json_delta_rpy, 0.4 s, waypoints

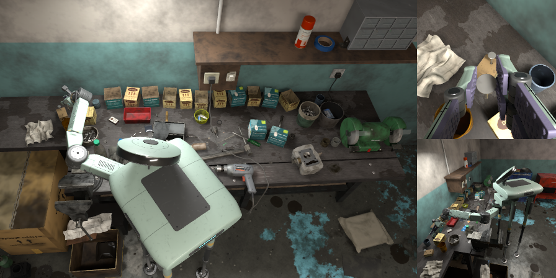R 954 121 224, 70 29 -66, 39 -92 1, 21. Base. Camera -490 296 1757, 41 -38 -83, -60 -80 7

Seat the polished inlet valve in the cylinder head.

{"arm": {"position": {"x": -136.7, "y": -73.3, "z": 55.8}, "rotation": {"roll": 2.3, "pitch": -4.8, "yaw": -17.9}, "grip": 0.14}, "base": {"forward": -0.1, "left": 0.0, "turn_left": 0.0}}
